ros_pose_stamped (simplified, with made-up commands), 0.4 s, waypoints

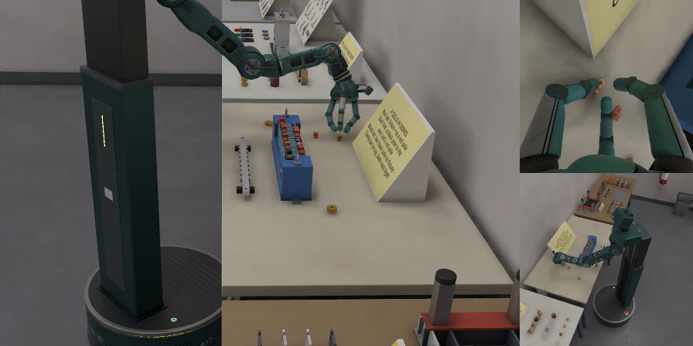R 485 -358 43, -42 -31 -85, -86 44 26, 25, tips 0 -21 153, 18 10 153, -18 10 152. Base. Camera -1078 -1662 856, 61 66 -44, 74 -67 3
pose: {position: {x: 0.4852, y: -0.3579, z: 0.0428}, orientation: {x: 0.527, y: -0.806, z: 0.016, w: 0.269}}
gripper: {position: 0.0248}
thumb: {thumb_x: 0.0000, thumb_y: -0.0209, thumb_z: 0.1527}
index: {index_x: 0.0180, index_y: 0.0104, index_z: 0.1529}
middle: {middle_x: -0.0177, middle_y: 0.0102, middle_z: 0.1521}
base: {forward: 0.0000, left: 0.0000, turn_left: 0.000}

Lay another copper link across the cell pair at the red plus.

pose: {position: {x: 0.4853, y: -0.3579, z: 0.0227}, orientation: {x: 0.527, y: -0.806, z: 0.016, w: 0.269}}
thumb: {thumb_x: 0.0000, thumb_y: -0.0195, thumb_z: 0.1527}
index: {index_x: 0.0165, index_y: 0.0096, index_z: 0.1529}
middle: {middle_x: -0.0173, middle_y: 0.0098, middle_z: 0.1522}
base: {forward: 0.0000, left: 0.0000, turn_left: -0.001}
